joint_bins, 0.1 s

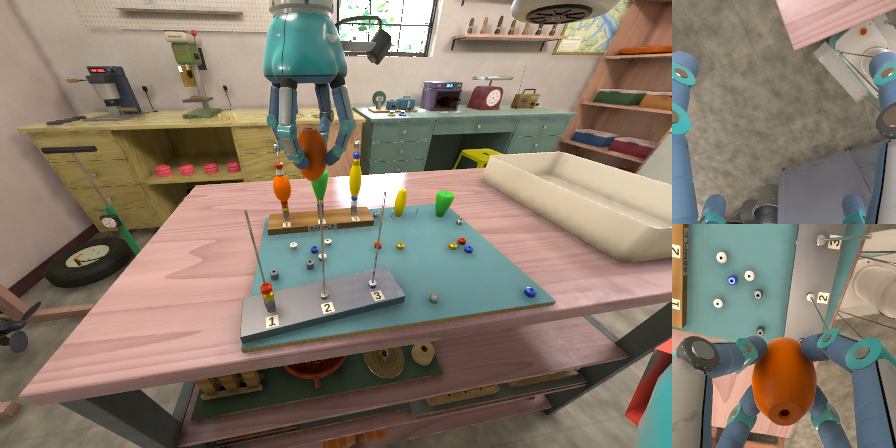R joints 73 49 -61 112 88 -97 -50, 409 -168 255, -1 -1 -100, -59 81 0, 34, tips 0 -24 123, 24 0 123, 0 24 123, -24 0 123. L joints 88 60 -59 91 -79 107 -37, 476 258 403, 0 0 -100, 0 -100 0, 126, tips 0 73 123, 73 0 123, 0 -73 123, -73 0 123. Torso joints 588. Base. Head -32 34. Camera 152 -46 340, 70 -43 -57, -52 -85 0

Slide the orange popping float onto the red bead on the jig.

133 116 126 125 129 126 134 40 128 128 128 128 128 128 128 128 128 128 128 128 128 128 128 128 128 128 128 255 128 128 128 128 128 128 128 128 128 128 128 128 128 128 128 128 128 128
